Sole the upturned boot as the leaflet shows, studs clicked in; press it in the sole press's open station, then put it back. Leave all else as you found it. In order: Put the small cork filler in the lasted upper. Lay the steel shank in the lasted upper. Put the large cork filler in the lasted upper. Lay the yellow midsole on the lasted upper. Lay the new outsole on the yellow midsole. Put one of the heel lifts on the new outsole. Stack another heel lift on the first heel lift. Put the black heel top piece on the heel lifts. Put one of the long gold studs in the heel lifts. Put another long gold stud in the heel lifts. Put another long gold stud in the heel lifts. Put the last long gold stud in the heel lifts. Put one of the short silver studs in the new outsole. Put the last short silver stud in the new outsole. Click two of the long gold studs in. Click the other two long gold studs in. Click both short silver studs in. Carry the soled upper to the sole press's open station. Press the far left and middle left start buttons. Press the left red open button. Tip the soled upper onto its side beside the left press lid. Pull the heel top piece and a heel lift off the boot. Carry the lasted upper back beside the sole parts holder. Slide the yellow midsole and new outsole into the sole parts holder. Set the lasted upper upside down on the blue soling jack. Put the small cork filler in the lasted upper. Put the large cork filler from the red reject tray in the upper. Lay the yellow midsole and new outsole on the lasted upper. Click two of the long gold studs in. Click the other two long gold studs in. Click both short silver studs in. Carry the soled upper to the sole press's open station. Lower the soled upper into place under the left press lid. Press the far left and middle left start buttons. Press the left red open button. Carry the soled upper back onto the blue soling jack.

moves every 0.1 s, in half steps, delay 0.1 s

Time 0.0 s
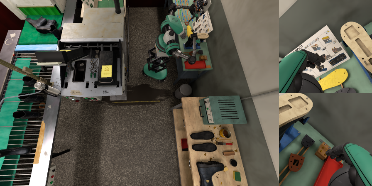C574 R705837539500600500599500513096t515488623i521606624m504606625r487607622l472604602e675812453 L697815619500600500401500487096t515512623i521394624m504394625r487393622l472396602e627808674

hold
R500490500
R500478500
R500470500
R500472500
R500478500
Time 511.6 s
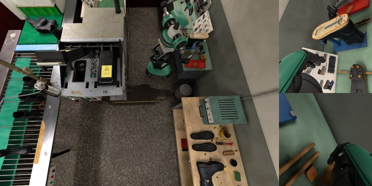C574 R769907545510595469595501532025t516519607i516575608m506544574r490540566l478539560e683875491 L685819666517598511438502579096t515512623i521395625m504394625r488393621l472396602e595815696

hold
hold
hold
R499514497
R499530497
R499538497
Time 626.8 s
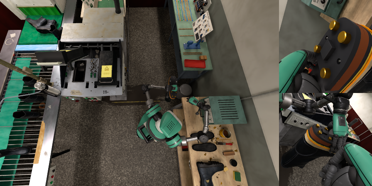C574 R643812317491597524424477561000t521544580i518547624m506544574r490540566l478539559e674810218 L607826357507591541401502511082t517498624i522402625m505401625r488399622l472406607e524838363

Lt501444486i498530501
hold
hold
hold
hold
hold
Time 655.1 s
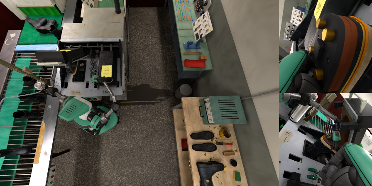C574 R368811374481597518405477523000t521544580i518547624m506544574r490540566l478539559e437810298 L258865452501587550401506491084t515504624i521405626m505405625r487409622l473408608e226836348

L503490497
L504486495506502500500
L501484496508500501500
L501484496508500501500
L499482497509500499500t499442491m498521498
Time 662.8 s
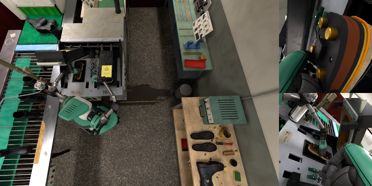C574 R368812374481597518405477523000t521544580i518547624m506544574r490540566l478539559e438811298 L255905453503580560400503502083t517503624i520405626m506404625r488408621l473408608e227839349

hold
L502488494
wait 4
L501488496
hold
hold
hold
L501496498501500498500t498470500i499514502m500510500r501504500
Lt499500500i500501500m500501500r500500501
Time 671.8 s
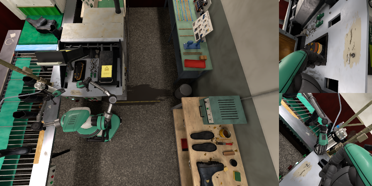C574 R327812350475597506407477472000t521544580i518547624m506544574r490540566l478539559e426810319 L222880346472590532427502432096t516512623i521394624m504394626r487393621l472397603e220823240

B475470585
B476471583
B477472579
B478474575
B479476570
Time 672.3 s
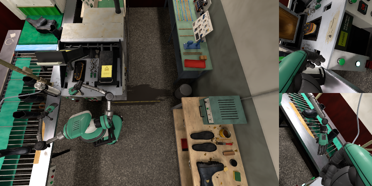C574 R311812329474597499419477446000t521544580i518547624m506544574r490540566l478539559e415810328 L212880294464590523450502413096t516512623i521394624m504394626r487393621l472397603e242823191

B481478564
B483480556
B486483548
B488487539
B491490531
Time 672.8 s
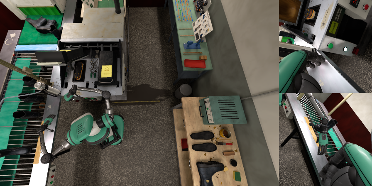C574 R304811311475597493432477431000t521544580i518547624m506544574r490540566l478539559e405810332 L214879257460590515469502405096t516512623i521394624m504394626r487393621l472397603e266823161

B493493521
B496496512
hold
hold
hold
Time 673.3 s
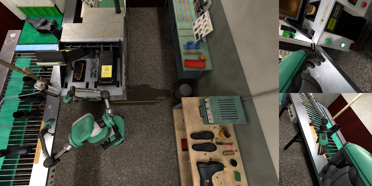C574 R303812306475597492436477427000t521544580i518547624m506544574r490540566l478539559e402810333 L216879247459590513474502403096t516512623i521394624m504394626r487393621l472397603e275823153

R499528504506504502500 L501518520503494499500
R500556506510510506500 L503538542505488498500
R498584510514516508500 L505558564507484498500
R497596514518518509500e546524514 L505566575507482498500
R495604513520518510500e548518510 L505572579510480497500
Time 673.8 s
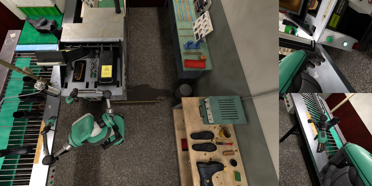C574 R302824309471596501431480431000t521544580i518547624m506544574r490540566l478539559e407814335 L216888257459591512483505402096t516512623i521394624m504394626r487393621l472397603e270824157

R496604511520518510500e544518509 L503572579510478497500
R496606511520518510500 L503572579510478497500
R495606513520520510500 L504572581510478497500
R495604513519520512500 L502572581510478497500
R495606513519518512500 L503574579509478499500
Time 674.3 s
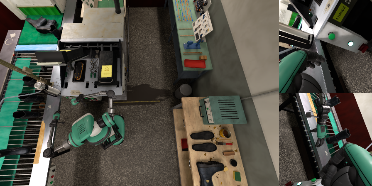C574 R300854314464590526420485442000t521544580i518547624m506544574r490540566l478539559e417820337 L217909279461591511503514401096t516512623i521394624m504394626r487393621l472397603e257841174

R495606513520518510500e501508503 L503572579509478499500e483544538
R495606513520518510500 L502572581509476499500e486574572
R495604513520518510500 L501568584509478499500e497586578
R495608513520520510500 L504580577508478497500
R492606514522520511500 L501560580509482499500
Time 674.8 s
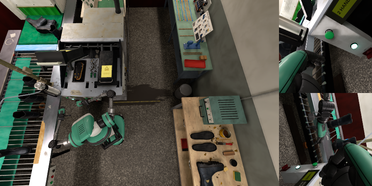C574 R299879318462582543414486451000t521544580i518547624m506544574r490540566l478539559e416825338 L217925298461591511520520404096t516512623i521394624m504394625r487393621l472397603e253857189

R492606514522520511500 L502550576504486500500
R493606517522520511500 L500536575
R493606517522520511500 L496526574
R493606517522518511500e480596481 L497520568
R494602521520516510500e481584477 L498516555
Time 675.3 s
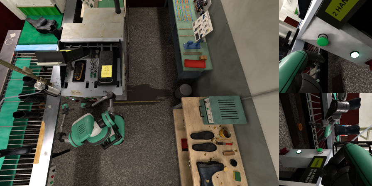C574 R297906322465569563408485464000t521544580i518547624m506544574r490540566l478539559e411851338 L217936318461591510528522407096t516512623i521394624m504394625r487393621l472397603e257872209

R495592528514512508500e487566480 L498508532
R497578533509508504500 L499500513
R499562536506504502500 L500498500
R498546532
R500526522
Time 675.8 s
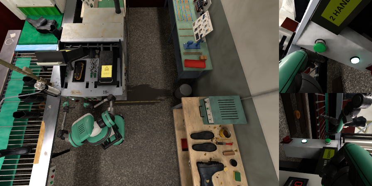C574 R295926330467562571406484471000t521544580i518547624m506544574r490540566l478539559e408867333 L217937324460591510528523407096t516512623i521394624m504394625r487393621l472397603e259874217

hold
hold
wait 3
R497500501
hold
hold
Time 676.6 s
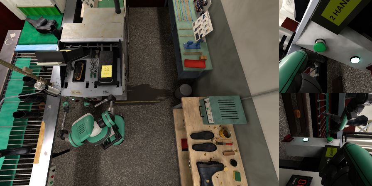C574 R295929332467562572406484471000t521544580i518547624m506544574r490540566l478539559e408869333 L217938324460591510528523407096t516512623i521394624m504394625r487393621l472397603e259874217

R500498500
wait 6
R497486512 L499498504502498501500
R494474526502500501500 L498496510
R492466538 L498496516
R493472540e500472511 L499494525
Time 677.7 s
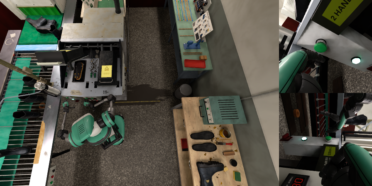C574 R294926334467561572406483470000t521544580i518547624m506544574r490540566l478539559e408867334 L216937325460591511529524407096t516512623i521394624m504394625r487393621l472397603e259875217

R495480541 L499496536
R496492537 L499498545
R499498534 L501500541
R501500535 L501498530
R501500535 L500500517
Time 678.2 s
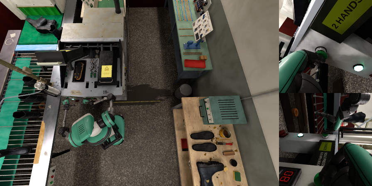C574 R293922341466562571406483469000t521544580i518545624m506544574r490540566l478539559e409863335 L216937333460591510529524407096t516512623i521397625m504395626r487393621l472397603e262875227

Ri499503501 L499500513i500495499
Lm500496498
Li500493497m500495498
Ri498504501 Li501492497m500493498
Li501491496
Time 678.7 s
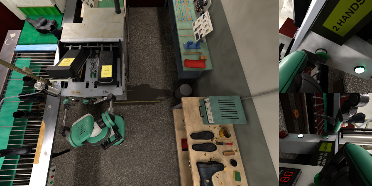C574 R293922341465562570407483469000t521544580i518545624m506544574r490540566l478539559e409863335 L215936334459591511529524407096t516513623i521399626m504398626r487393621l472397603e262875228

Li501490496m500491498
Ri498505502 Li501492497
Ri498508502 Li500495499m501491498
Ri498506502 Li500497500m501491499
Ri498507502 Li500498500
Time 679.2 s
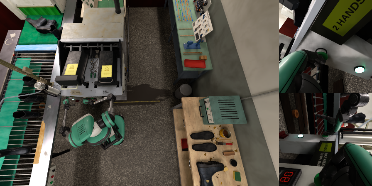C574 R293922341465562570407483469000t521544580i518545624m506544574r490540566l478539559e409863335 L215936334459591511529524407096t516513623i521398624m503396625r487393621l472397603e262875228

Ri498508502 Lm501490498
Ri498507502 Li500498499
Li500499499m501489497
Li500499500
Li500501501m502488497
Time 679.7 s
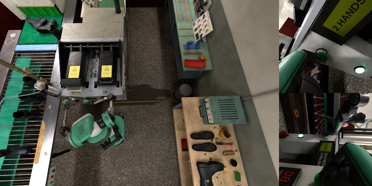C574 R293922341465562570407483469000t521544580i518546624m506544574r490540566l478539559e409863335 L215936334459591511529524407096t516513623i521399625m504396626r487393621l472397603e262875228

Ri498508502 Li500502501
hold
Li500496499m502487496
Li500494498
Ri497509503 Lm501486496
Li500495498
Ri497510503 Li500495499
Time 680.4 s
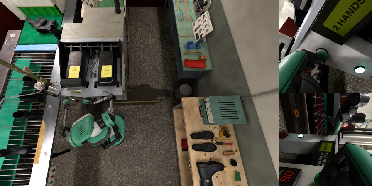C574 R293922341465562570407483469000t521544580i518546624m506544574r490540566l478539559e409863335 L215936334459591511529524408096t516513623i521398625m504395626r487393621l472397603e262875228

Li500494498
Ri497510503 Lm501486496
Li501493497
Lm502487495
hold
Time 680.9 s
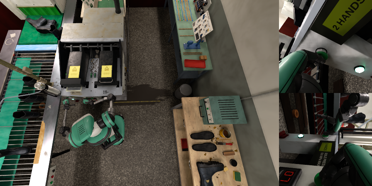C574 R293922341465562570407483469000t521544580i517547624m506544574r490540566l478539559e409863335 L215937334459591511529524408096t516513623i521397624m504394625r487393621l472397603e262875228

Ri497510503 Li500495498
R500500526 L502496501i500497499
R500500506 L500494474i500499500
R499504487 L498490439i500501501e472482431
R500512468i497509502 L496488408498500499500i500501501m501494498
R501522460i498505501 L492478391496502499500i500499500m499507503
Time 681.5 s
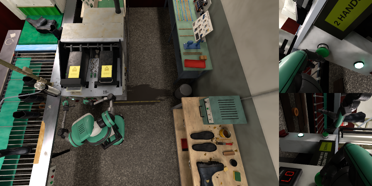C574 R293922340467561572406483470000t521544580i516554626m506544574r490540566l478539559e409863335 L215935326459591511528524407096t516512623i521396624m506382621r487393621l472397603e260874221

R502530458i500497499e487524490 L495466388496506499500m498511504
R501528470i501494498 L496450395496510500500
R501516486i501494498 L498438402493516502500m500505501
L499426409490520503500
L501422412490524503500m500501500
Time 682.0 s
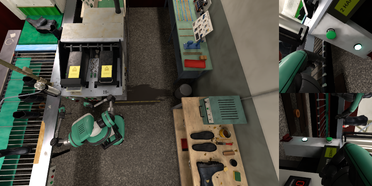C574 R293928332467561572406483470000t521544580i518546624m506544574r490540566l478539559e407868333 L215925299460591511521520404096t516513623i521394624m504393625r487393621l472397603e254861194

Ri500502501 L501420412490524503500
Ri500502501 L501422410490522503500
L502422413490522503500
L502422413490524503500
L501420412490524503500
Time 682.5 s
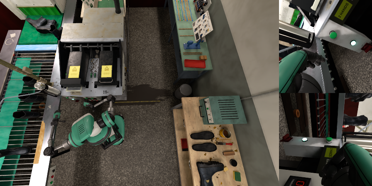C574 R293928332467561572406483470000t521544580i518547624m506544574r490540566l478539559e407868333 L215906277459590511501513401096t516513623i521394624m504393625r487393621l472397603e257840174

L501420412490524503500
L502420413488522502500e551448441
L502422413490522503500e554464444
L504430420491522501500
L502442434494518500500
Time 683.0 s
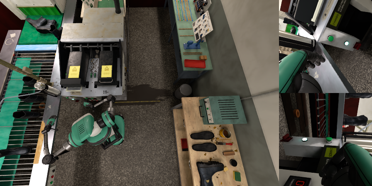C574 R293928332467561572406483470000t521544580i518547624m506544574r490540566l478539559e407868333 L216886255458590513481505402096t516513623i521394624m504393625r487393621l472397603e269825158

L501460455496512500500
R500500500 L500480478
L500494494
L500498500498500499500
hold
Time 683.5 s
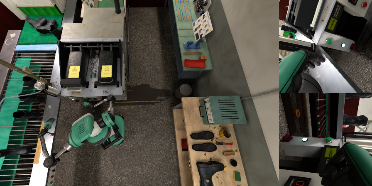C574 R293928332467561572406483470000t521544580i518547624m506544574r490540566l478539559e407868333 L216879248459590513474502403096t516513623i521394624m504393625r487393621l472397603e275824153

hold
hold
hold
hold
hold
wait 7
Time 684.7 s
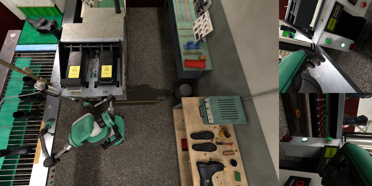C574 R293928332467561572406483470000t521544580i518547624m506544574r490540566l478539559e407868333 L216879248459590513474502403096t516513623i521394624m504393625r487393621l472397603e275823153

hold
hold
hold
hold
hold
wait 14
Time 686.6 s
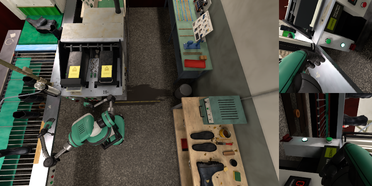C574 R293928332467561572406483470000t521544580i518547624m506544574r490540566l478539559e407868333 L216879248459590513474502403096t516513623i521394624m504393625r487393621l472397603e275823153

hold
hold
hold
hold
hold
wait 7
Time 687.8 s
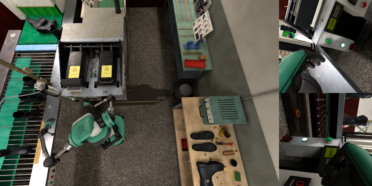C574 R293928332467561572406483470000t521544580i518547624m506544574r490540566l478539559e407868333 L216879248459590513474502403096t516513623i521394624m504393625r487393621l472397603e275823153

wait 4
R502528501
R503560503
R505590504e491546473
R505602504e487550467
R506610502e485554462
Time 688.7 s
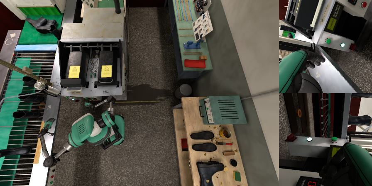C574 R294939333467561572406484471000t521544580i518547624m506544574r490540566l478539559e406874330 L216879248459590513474502403096t516513623i521394624m504393625r487393621l472397603e275823153

R506612502e483556457
R507608505e480554453
R505600509e476548452
R504574523e476532463
R502546538
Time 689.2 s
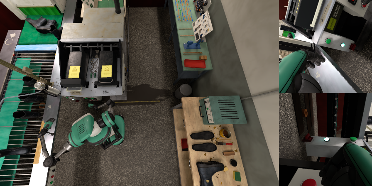C574 R295967335467561572406483471000t521544580i518547624m506544574r490540566l478539559e401888318 L216879248459590513474502403096t516513623i521394624m504393625r487393621l472397603e275823153

R501520546
R501508541498500499500
R498498538
R499498536i499501500
R501498535i499502501
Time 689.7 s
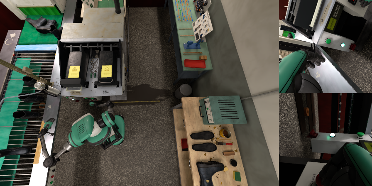C574 R294973343466562571406483470000t521544580i518546624m506544574r490540566l478539559e397890315 L216879247459590513474502403096t516513623i521394624m504393625r487393621l472397603e275823153

Ri499503501
Ri499503501
R504498527i499505502
R505498504i498506502
R505496472
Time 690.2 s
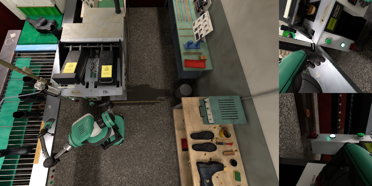C574 R294973343466563570406483469000t521544580i518545624m506544574r490540566l478539559e397890315 L216879247459590513474502403096t516513623i521394624m504393625r487393621l472397603e275823153

R502496436i499504501e508506497
R504498415
R503498417i500499500
R503498432
R502498462i500499500
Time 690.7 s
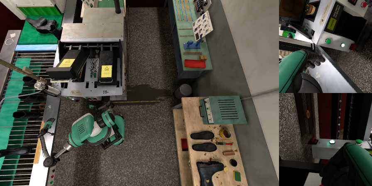C574 R295973328467561572406483471000t521544580i517548625m506544574r490540566l478539559e399892314 L216879248459590513474502403096t516513623i521394624m504393625r487393621l472397603e275823153

R501500486i500499500
hold
hold
hold
hold
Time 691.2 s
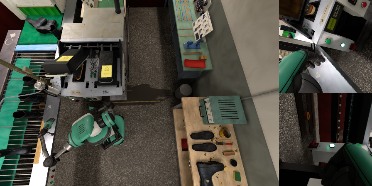C574 R296973323467561572406483471000t521544580i517547624m506544574r490540566l478539559e400893313 L216879248459590513474502403096t516513623i521394624m504393625r487393621l472397603e275823153

R500498504500502500500
R502496512498504499500
R503492519496508499500e496492509
R503490525494512498500e495488513
R505488532493516497500e495486513
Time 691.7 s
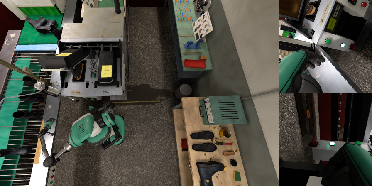C574 R296972325469563572405483474000t521544580i517547624m506544574r490540566l478539559e400892313 L216879248459590513474502403096t516513623i521394624m504393625r487393621l472397603e275823153

R509488538491520494500e497486514
R512484541491522494500e496484516
R513484542488524493500e497482518
R517482543486528492500e496478520
R520480542483530489500e496476522
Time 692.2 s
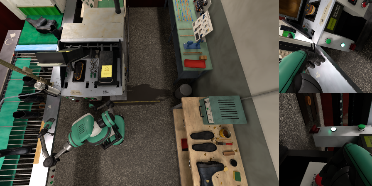C574 R299969335485569570401486492000t521544580i517547624m506544574r490540566l478539559e399888317 L216879248459590513474502403096t516513623i521394624m504393625r487393621l472397603e275823153

R521480539481530488500e495472524
R525480534478530485500e497470525
R528478526476528484500e497468525
R530476516472528483500e499466525
R533472513469528479500e499462525
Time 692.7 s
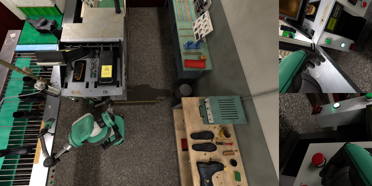C574 R306965342510581558402499518000t521544580i517548624m506544574r490540566l478539559e398881323 L216879248459590513474502403096t516513623i521394624m504393625r487393621l472397603e275823153

R531464508465526480500e499458525
R531452508463522479500l499500500e502452529
R523432511464518482500l499499500e503446529
R512408518465512486500l498499500e505438532
R497380525464504492500e506428533
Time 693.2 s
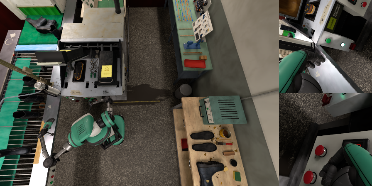C574 R311953339536589528409527530000t521544580i517548624m506544574r490540566l481540559e395867331 L215880247459590513474502403096t516513623i521394624m504393625r487393621l472397603e275823153

R481358516464494499500e505424530
R467336513465486501500e500420526
R451306509467480508500l496498501e498412521
R460314497464476509500l497499501e499416514
R469326470463470513500e501424509
